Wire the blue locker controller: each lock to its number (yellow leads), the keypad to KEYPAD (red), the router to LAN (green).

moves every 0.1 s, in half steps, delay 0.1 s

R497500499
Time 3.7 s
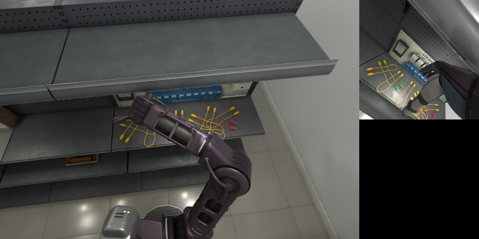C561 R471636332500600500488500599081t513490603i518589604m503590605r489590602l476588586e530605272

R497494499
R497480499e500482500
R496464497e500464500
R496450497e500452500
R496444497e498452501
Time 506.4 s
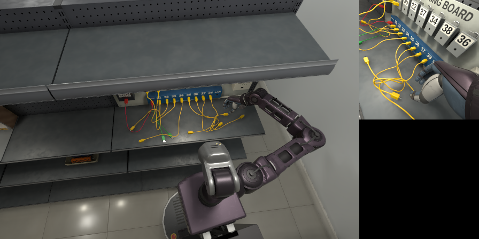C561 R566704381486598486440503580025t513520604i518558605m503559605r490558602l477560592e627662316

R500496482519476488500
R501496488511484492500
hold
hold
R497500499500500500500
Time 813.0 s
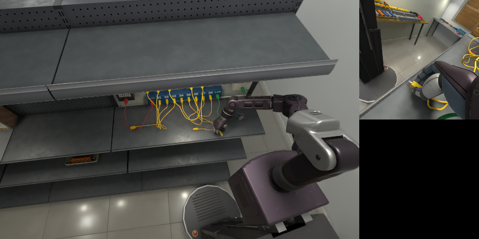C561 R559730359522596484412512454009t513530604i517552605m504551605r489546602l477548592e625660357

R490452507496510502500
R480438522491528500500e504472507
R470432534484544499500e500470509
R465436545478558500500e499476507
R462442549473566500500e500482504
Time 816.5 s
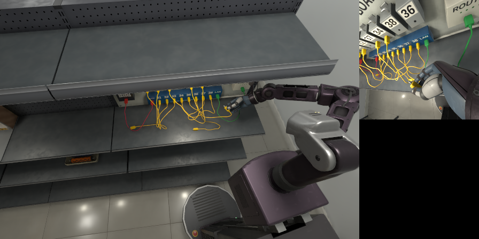C561 R561686373414529459498579562009t513529604i518552605m503551605r489546602l477548592e654633345

R487488523464544501500
R481492533462544504500
R474498541463544508500
R469504548463542510500t500513495i499492497m500494497
R464510552463540510500t500515494i499490496
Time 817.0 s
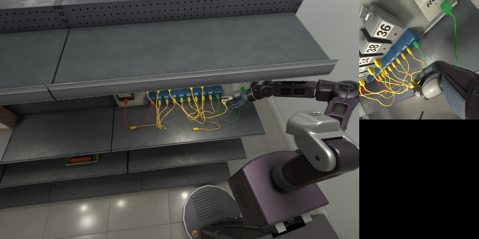C561 R556684384402516490513595528009t513529604i518552605m503551605r489546602l477548592e648629349

R464510552467536510500t500517493i499489496m500493497
R468512546472532510500t501518493
R475508534480524508500
R482506523487516505500m501493497e476502515
R490502512494508501500t500515495i500490497m501494498
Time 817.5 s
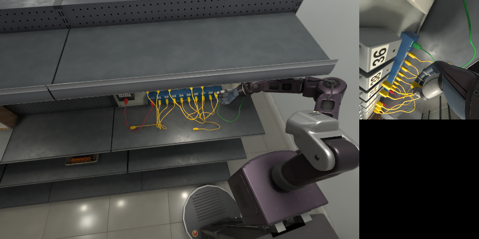C561 R549686396401509512509600502009t513530604i517551605m503551605r489546601l477548592e640632354

R495500503497504499500t500512496i500492498m501495498
hold
hold
hold
R496496513508500503500
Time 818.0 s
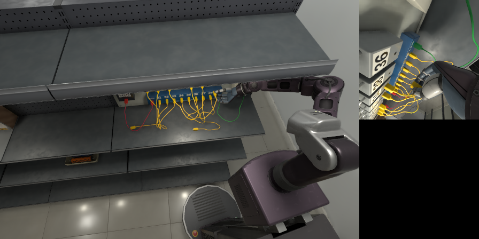C561 R548687396401509513509600501009t513529604i517551605m503551605r489546601l477548592e639631355

R495494530515502503500
R494494537515502503500
R493496535512502501500
R495496530507500501500
R494498523
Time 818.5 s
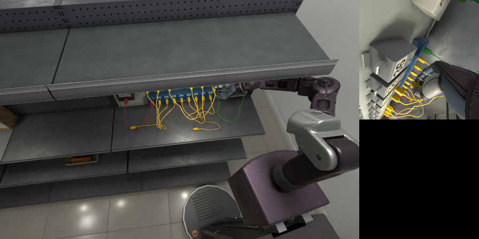C561 R547686405401506515507599511009t513529604i517551605m503551605r489546601l477548592e637634356

R498498517
R497498511
R497498506
R497498504
R496498502
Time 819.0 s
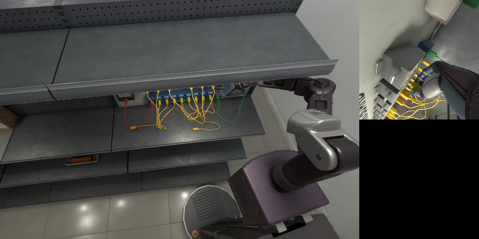C561 R547685409401505515507599511009t513529604i517551605m503551605r489546601l477548592e635636357

R496498502
R497498504
hold
R497500504t501514495i500491496m500494497
R498500505t501516494i500490496m500493497
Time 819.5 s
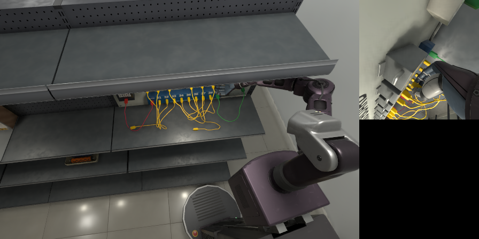C561 R547685409401506514507599511009t512529604i517551605m503551605r489546601l477548592e635636357

Rt501518493i500489496
Rt502518493
hold
hold
R497498506t504527488i500485494m501491496r501498499
R496498509t505532483i500482492m501489495r501497499
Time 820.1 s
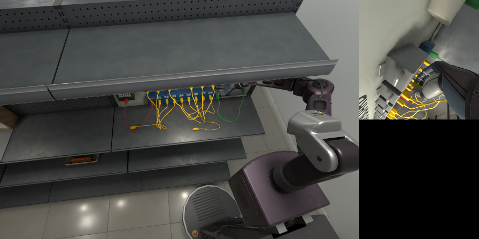C561 R547685409401506514507599511009t512529604i517551605m503551605r489547602l477548592e634637357

R496498513t506535480m501490496l500499500
R496496513i497482492
R496494513503502501500t506535480m500489495
Ri495482492m500488495l500499500
hold
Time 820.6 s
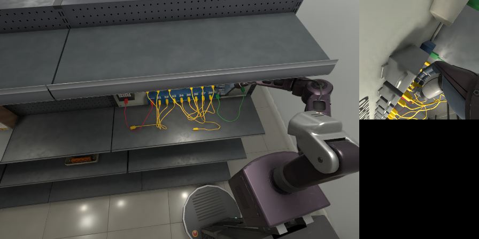C561 R546685410401506514507599511008t510531604i516551605m503551605r490548602l477547592e634637358

hold
R497500511
R496498513
R496498518
hold
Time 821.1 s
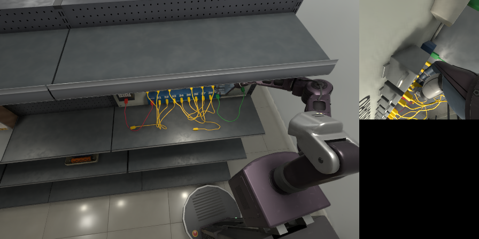C561 R546685410401506514507599511008t510531603i514552605m502551605r489547602l477547592e633637358

R496500518
hold
hold
hold
R495498521
R496498522
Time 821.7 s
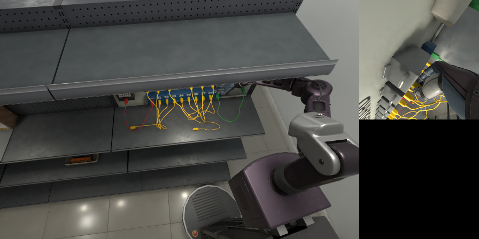C561 R546685411401506514507599511008t510531603i514551605m502551605r489547602l477547592e633638358

R495498521
hold
hold
R493500517
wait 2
R495500512
R497500506t505527487i503483493m501491496r501497499
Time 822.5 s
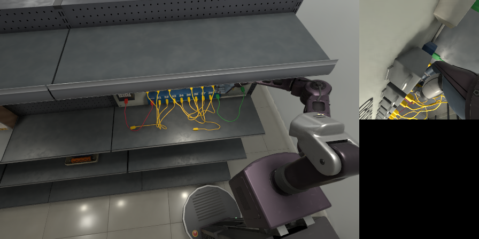C561 R546685412401506514507599511008t511531604i514552605m502551605r489546602l477547592e632638358

R496500502t501510497i501494499m501497499r500499500
R496500497t500499500i499501500m500501500r500501500l500501500
R496500497t500497500i498503500m500503500r500504500l500504500
Rt500496500i499505500m500505500r500505500l500506500
R497498495t501491500i501508500m500508500r500511500l500512500
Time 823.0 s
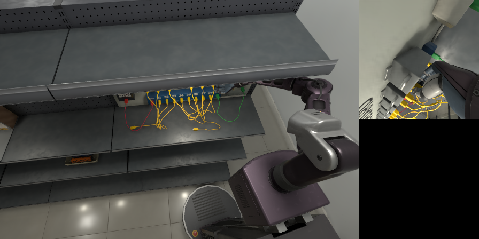C561 R547685412401505515507599512013t511528604i514554605m502553606r489548601l477549592e634637358

Rt501491500i502504500m501505500r500511500l500509500
Rt501495501i503501500r500507500l500507500
R502500495
R509498491i502499500m500499500
R519498488i501499500
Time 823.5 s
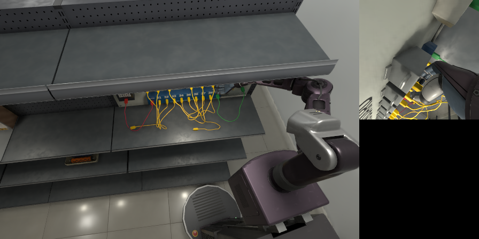C561 R546685411401505515507599512026t512520605i516559606m503559606r489559602l477560592e634637358

R530496480
R537496472l500501500
R538494473504494498500m500501500
R535492477508488494500i500501500
R543490473512480489500
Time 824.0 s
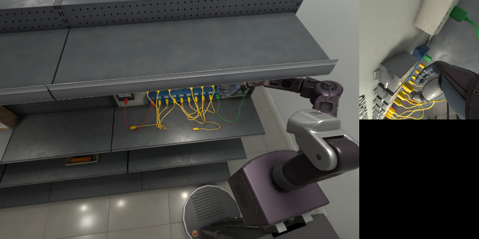C561 R555684406401506513508599513025t512520605i517558606m503558606r489559602l477561592e643636353

R553488463517474485500
R565486451521466480500
R570488439529460478500e553480454
R558496429535458480500e552488453
R538506422537460485500e552498448
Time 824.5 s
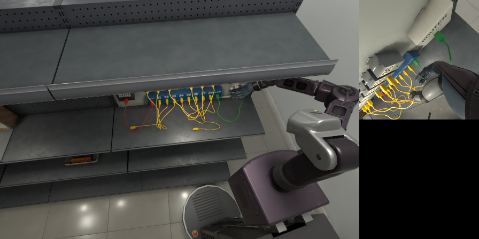C561 R569682397402519492516594531026t512520605i517559606m503559606r489559602l477561592e653634345

R512518415543460491500
R492528412545462495500
R471538409545462495500
R456542410542462494500
R450538425532468492500
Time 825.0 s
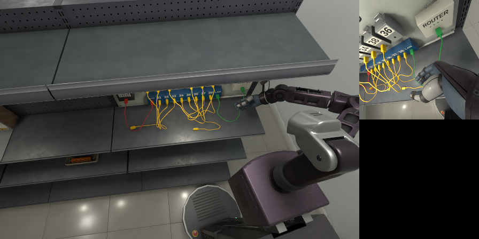C561 R573688375411535470506574567026t512520605i517559606m503559606r489559602l477561592e663635336

R453532444521474489500
R455528453518478486500
R455528458516480487500
R453526461514482484500
R451528462511480478500e443504550
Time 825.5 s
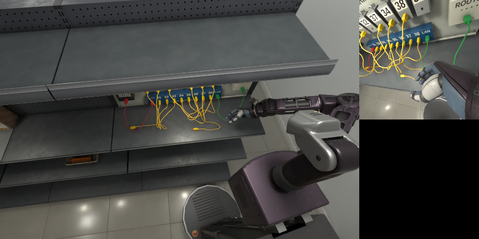C561 R562697360424550459494558581026t512520605i517559606m503559606r489559602l477561592e657638342

R447528462512480476500e436502554
R446528465511482474500
R445528468510484472500
R446528470509484470500
R445528472509484470500
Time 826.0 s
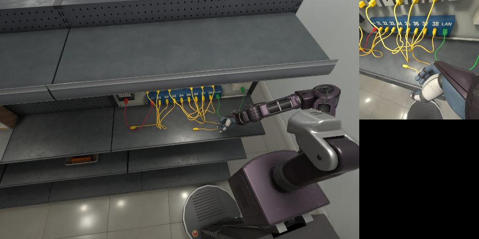C561 R550705351443568454492551586026t512520605i517559606m503559606r489559602l477561592e640640355

R443528473509484470500
R428536474515484463500e350494537
R415546475520482456500
R414548486528486458500
R425546499533492467500
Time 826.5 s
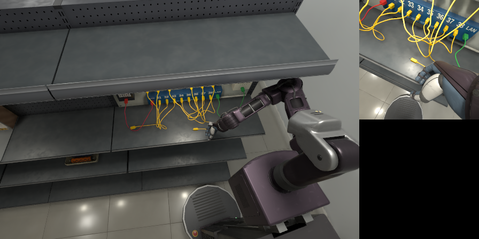C561 R535714345473586457494543590026t512520605i517559606m503559606r489559602l477561592e606640364

R450540517540498486500
R469532532545502504500e443524487
R486526539545504517500e472528490
R494520541541504519500
R500516534531504516500
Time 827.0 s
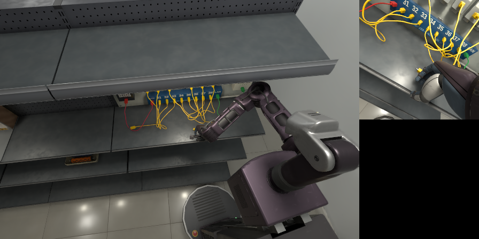C561 R523725352481598492496508600026t512520605i517559606m503559606r489559602l477561592e583648361

R500510525522504511500
R500506513513502507500
R500502504506500503500
hold
hold
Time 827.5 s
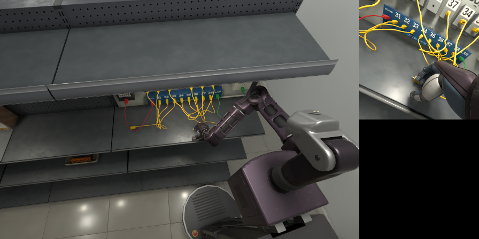C561 R522727357474596505498494600026t512520605i517559606m503559606r489559602l477561592e583651361

hold
R498500510502502499500
R499500523
R500500530
R501500529
R499500521
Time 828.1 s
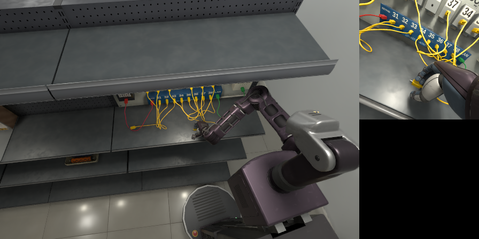C561 R522727362474596507499493600026t512520605i517559606m503559606r489559602l477561592e585650361

R498500510
R497498504e509508500
Re511514499
hold
hold
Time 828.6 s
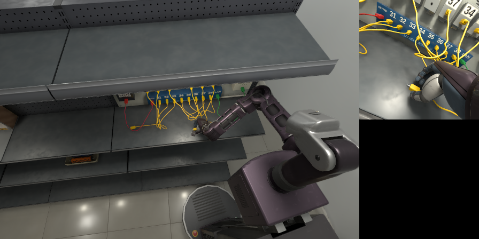C561 R522727365474596507498493600026t512520605i517559606m503559606r489559602l477561592e587651361

hold
R497506499500498500500
R496512500500496500500
R496514502500494500500
R495514503502494499500e508516498
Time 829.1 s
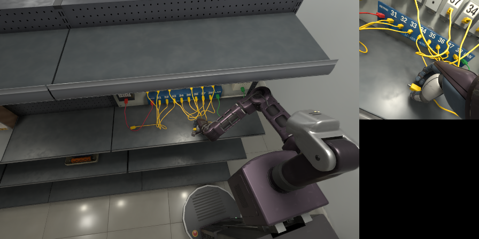C561 R522729365474596506496493600026t512520605i517559606m503559606r489559602l477561592e587653361

R495514503502494499500e510520497
R496514500500496500500e509524495
R496508500e507516496
R496508497
hold
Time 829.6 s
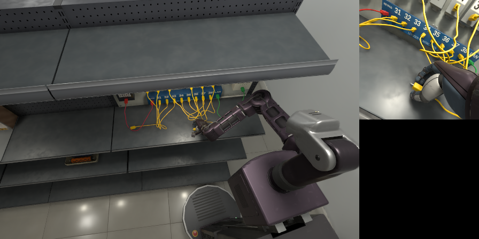C561 R521732366474596505493493599026t512520605i517559606m503559606r489559602l477561592e589657360

hold
R497504499t501506500i500494500m500494500r500496501l500495500
hold
Rt501506500i500494500m500494500r500495500l500494500
Rt500506500i500494500m500494500r500494500l500494500
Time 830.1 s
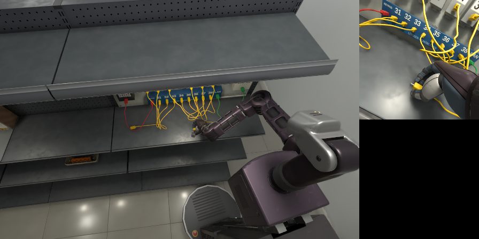C561 R521732366474596506493492599015t513526605i517553606m503554606r489556602l477556592e589657360

Rt500505500i500494500m500494500l500494500
Rt500502500m500494500r500495500l500494500
Rt500506498i500496499m501498499r500491500l500493500
Rt501514495i500492497m501496498r500492500l500494500
Rt502521493i500489496m501494498r501493499
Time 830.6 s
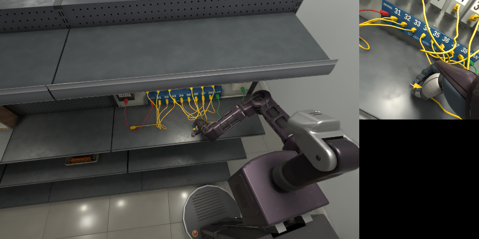C561 R521732366474596506493492599011t513527605i518550606m503550606r489548603l476547592e589657360

Rt502523492i499488496m500494498r501496498
Rt501522492r501495498
Rr501497499
Ri500487495
hold
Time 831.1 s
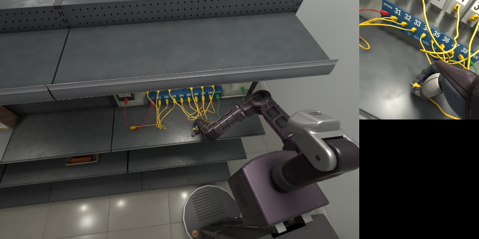C561 R521732366474596506493492599008t514529605i517551606m503549606r490547602l476544592e589657360

hold
hold
Rt500519493i499489496m500496498r500499499l500501500
Rt499509497i499496498m500501499r500504500l499505500
Rt498497499i499504499m500506500r500508500l500512500
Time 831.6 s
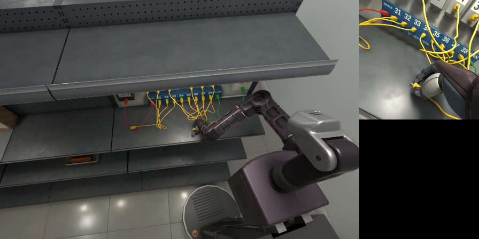C561 R521732366474596506493492599009t514528605i518551606m503549605r490547602l476545592e589657360

Rt498493499i499506499m500508500r500506500l500512500
Rt498492499i500506499m500508500r500508500
Rt499494500i500504500r500509501l501505499
Rt499496500m500504500r500509501
hold
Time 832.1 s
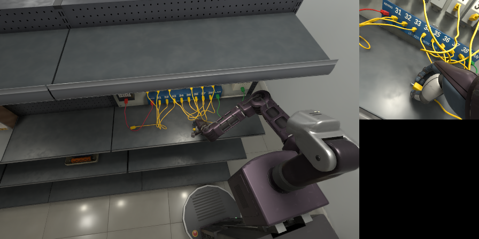C561 R521732366474596506493492599023t513523604i518557605m503558605r490557602l477558592e589658360

Rt499497500m500499500r499505501l500501500
Rt500499500m500501500r499498501l500497500
Rt501507499i500497499m500499500r500494500l500496500
Rt501514497i500494498m500497499
R504504498t502518495i500492498m500496499
R507504496t501512496r500496500
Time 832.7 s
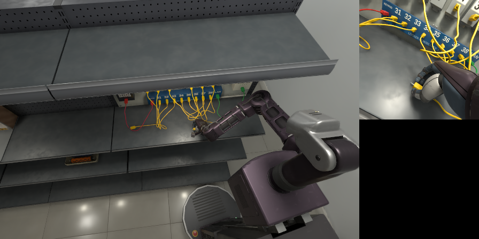C561 R521732366474596506493492599012t513531602i518554604m503556604r490556602l477555591e589657360

R507504496t501509497i500494499m500497500l500499500
Ri499493498r500498500l500498500
Rt501509497i499492498
Rt501510497m500497499l500498500
Ri500492498
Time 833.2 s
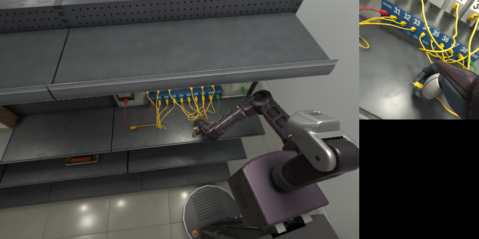C561 R522732366474596506493492599010t513532602i517554604m503555605r490554602l477554591e590657360

hold
Rt501511496i500491498l500499500
Rm500497499
hold
R501504497
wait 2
Rt501510497i500492498
